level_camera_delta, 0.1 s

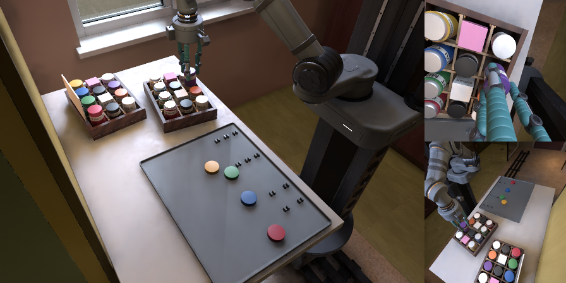R -71 667 1001, 0 100 0, 11 0 99, 43. Camera 779, 1 72 70, 100 -2 0

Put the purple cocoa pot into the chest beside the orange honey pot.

R500520501499500500496
